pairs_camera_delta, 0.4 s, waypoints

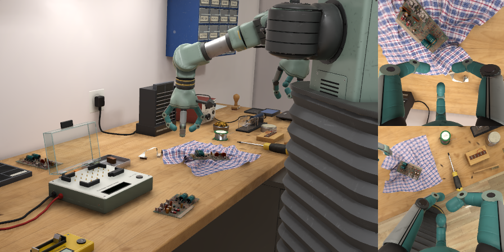R 283 -98 1478, -33 75 58, 94 23 23, 10, tips 0 0 146, 16 9 109, -16 10 108. L -20 22 1492, -5 94 34, -1 34 -94, 46, tips 0 31 133, 27 -16 133, -26 -16 132. Camera 1215, 4 -97 -23

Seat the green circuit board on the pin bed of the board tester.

R: position x=+0 y=+0 z=+0 grip=+1 thumb thumb_x=+0 thumb_y=+1 thumb_z=+0 index index_x=+0 index_y=+0 index_z=+0 middle middle_x=+0 middle_y=+0 middle_z=+1 | L: position x=+40 y=+21 z=+8 rotation rx=-5.5 ry=-26.6 rz=-12.6 grip=+1 thumb thumb_x=+0 thumb_y=+0 thumb_z=+0 index index_x=+0 index_y=+0 index_z=+0 middle middle_x=+0 middle_y=+0 middle_z=+0
